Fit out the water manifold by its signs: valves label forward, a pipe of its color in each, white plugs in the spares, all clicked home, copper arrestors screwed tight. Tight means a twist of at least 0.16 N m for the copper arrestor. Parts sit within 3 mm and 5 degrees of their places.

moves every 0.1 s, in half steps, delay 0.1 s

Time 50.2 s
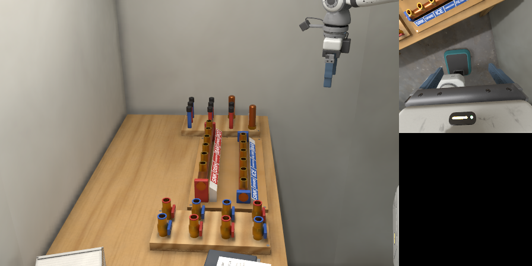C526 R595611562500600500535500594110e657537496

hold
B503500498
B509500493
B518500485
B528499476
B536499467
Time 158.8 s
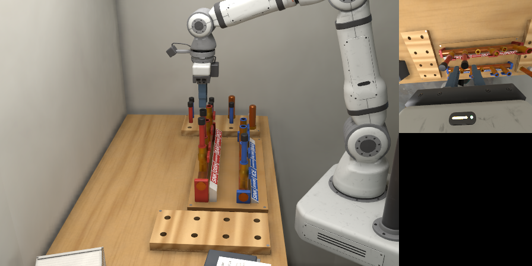C526 R501617549500600500507500600030e590539528

R520458574
R525494593
R526520600501500498500
R526538600
R526544597
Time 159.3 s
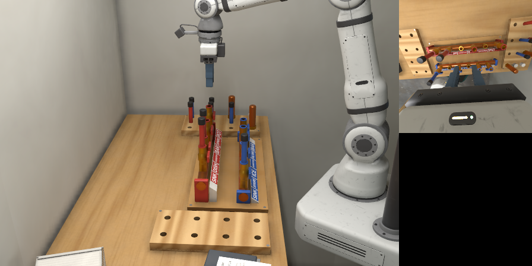C526 R507616572500600500507500600030e590540533

R528546596
R525546596
R525548596
R525546596
R526546595
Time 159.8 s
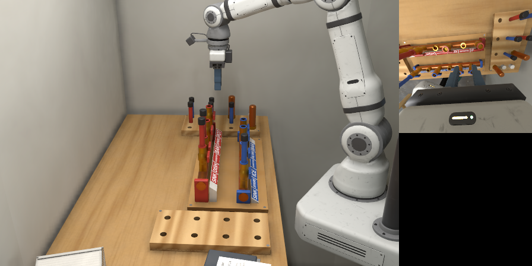C526 R514628598500600499507501600030e584543544

R526546595
R526546595
R525546596
R526546595
R526546595
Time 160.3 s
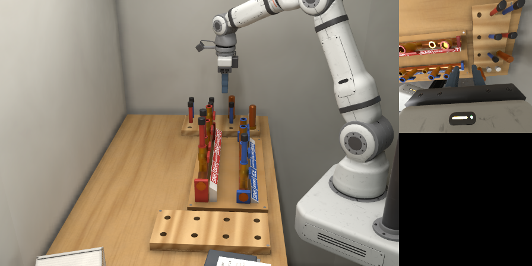C526 R521641623500600499507501600030e579549559

R526546595
R526548592
R521548577
R516548557
R508538531
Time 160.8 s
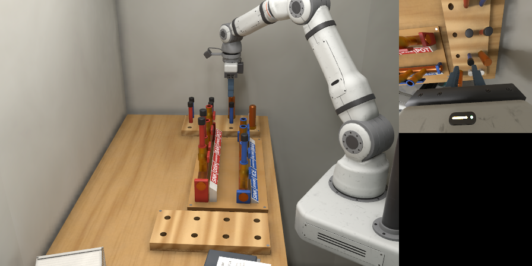C526 R527653645500600499507501600030e576559575

R502528510
R500512500
R501504498
hold
hold
R500514500
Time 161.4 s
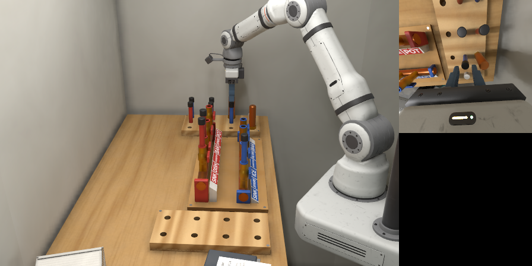C526 R527657646500600500507500600030e575561576

R500528500
R500536500
R500530500
R500520500
R500512500500500500470
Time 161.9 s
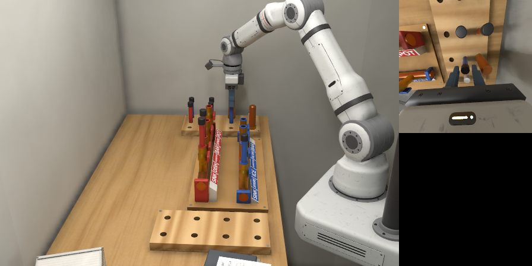C526 R527664646500600500507500600030e574563579

R500508500
hold
hold
hold
hold
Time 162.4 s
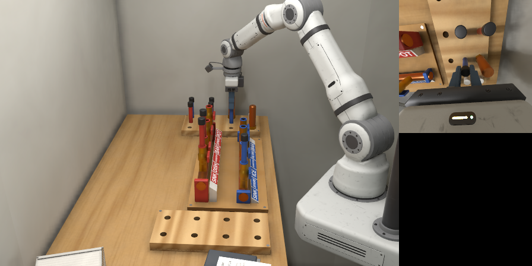C526 R527666646500600500507500600019e573563579

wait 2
R501484498
R500462497
R500430497
R499408492
R501402472
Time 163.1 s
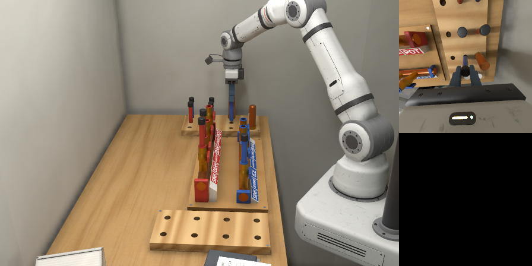C526 R527653646500600500507500600019e576559575

R504410447
R503428423
R504446408
R505464400
R505474398
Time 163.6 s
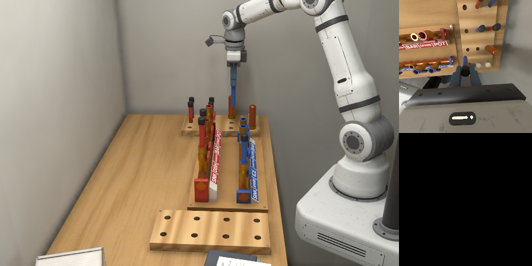C526 R528635625500600500507500600019e584547557

R504480395
R504484392
R506486391
R504486392
R504486392
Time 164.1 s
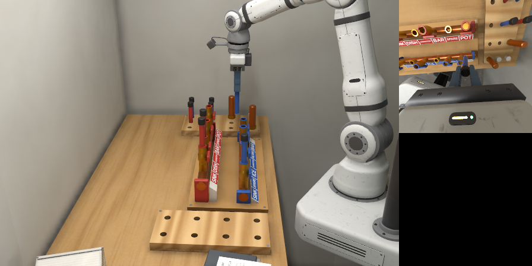C526 R529631597500600501507499600019e594540539

R503486394
R504486392
R504486392
R504486392
R503488396
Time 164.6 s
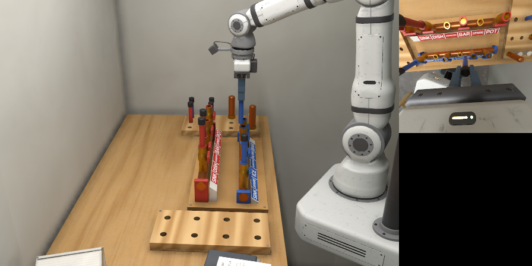C526 R531627568500600501507499600019e607537525

R503498409
R502510428
R502520459
R499522486
R498514499
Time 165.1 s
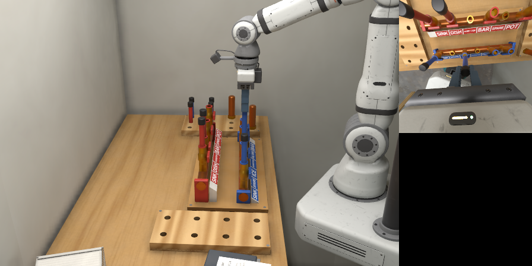C526 R532630552500600500507500600019e612537523

hold
hold
R500508500
R500518500
R500520500
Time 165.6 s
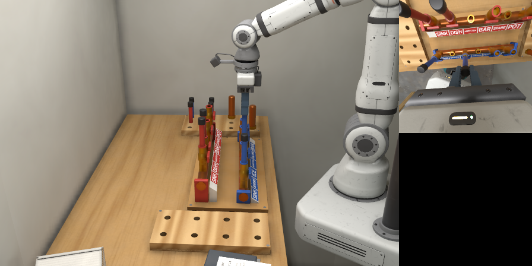C526 R531633552500600500507500600019e611537523

R500516500
R500518500
R500522500
R500522500
R500520500
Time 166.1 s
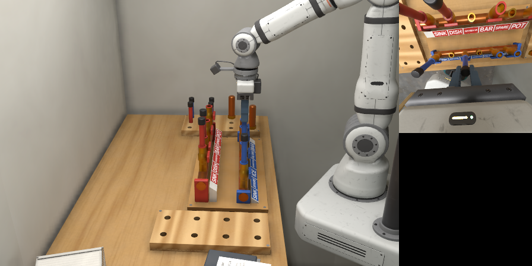C526 R531638552500600500507500600019e609537524

R500518500
R500516500
R500522500
R500528500
hold
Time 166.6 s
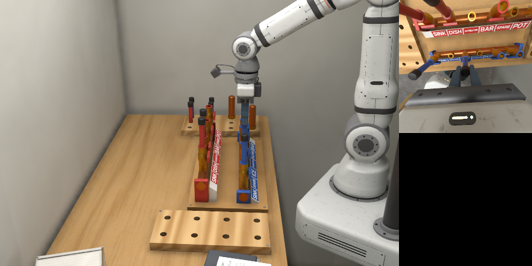C526 R532640552500600500507500600019e608537524

R500528500
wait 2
R500512500
R500498500
R500496500
hold
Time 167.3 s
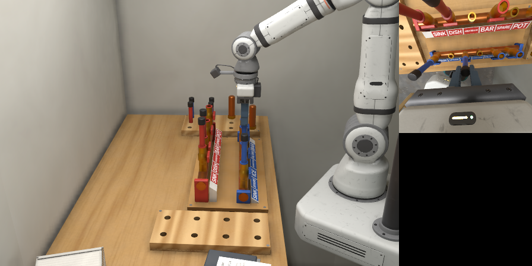C526 R531640552500600500507500600019e608537524

hold
R500496500498500499511
R500498500
R500496500
R500492500
R500478500
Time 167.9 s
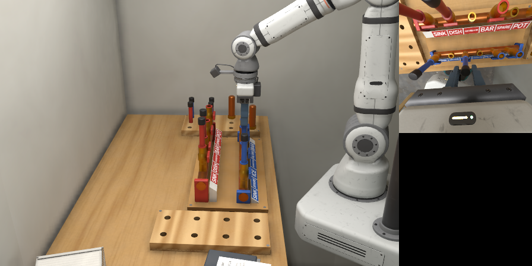C526 R531639552500600500507500600030e608537524

R502460501
R499434504
R494414516
R480426544
R468452573
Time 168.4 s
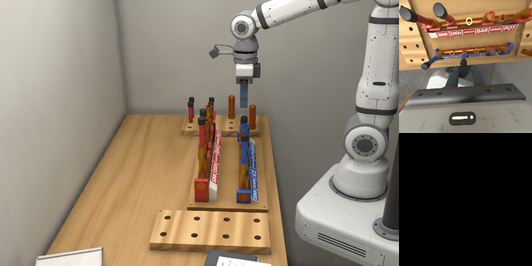C526 R530622556500600500507500600030e611537523

R458488591
R455512596
R457528598
R455536596
R457540595
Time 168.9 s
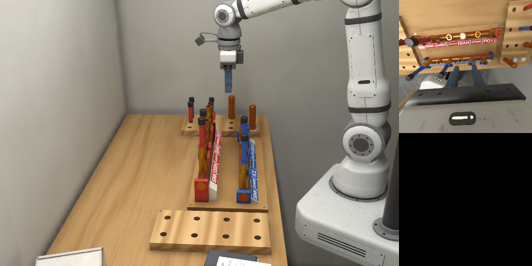C526 R518624581501600499507501600030e593539535

R458540593
R458540593
R457542595
R457542595
R458540593
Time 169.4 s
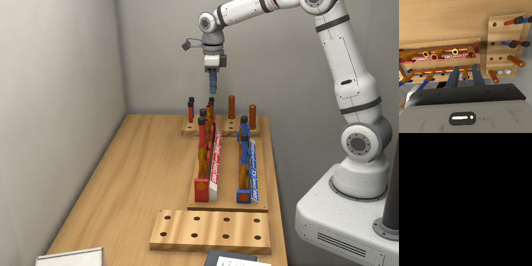C526 R507634607501600499507501600030e575548552

R458538593
R458540593
R458540593
R458540593
R456538592
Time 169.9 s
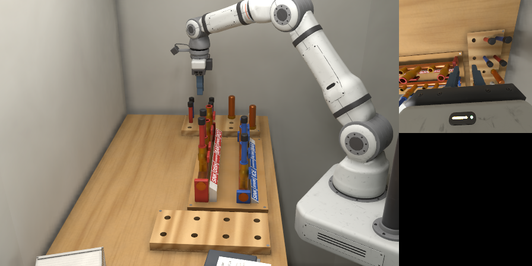C526 R495645632501600499507501600030e561565571

R459540589
R465544576
R474544557
R486536531
R496526510
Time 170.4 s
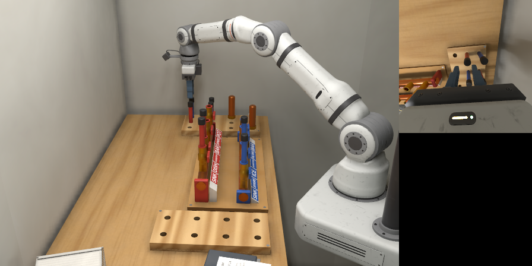C526 R487656649501600499507501600030e552585584

R500514500
hold
hold
hold
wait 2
R500514500
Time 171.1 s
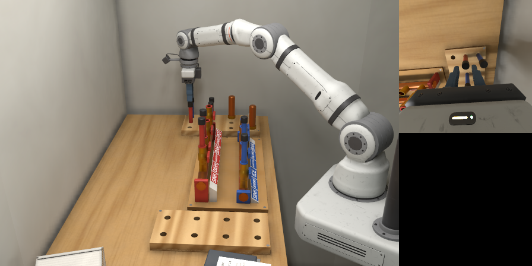C526 R487657649500600499507501600030e551585584

R500528500
R500534500
R499530502
R500520500
R500512500500500500470
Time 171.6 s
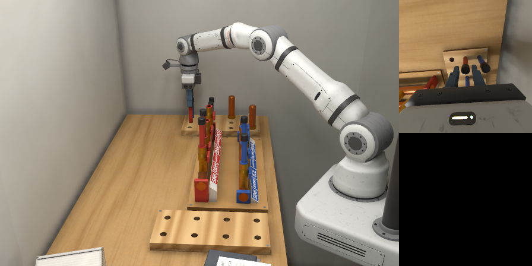C526 R487664649500600499507501600030e551587585

R500506500
hold
hold
R501500498
hold
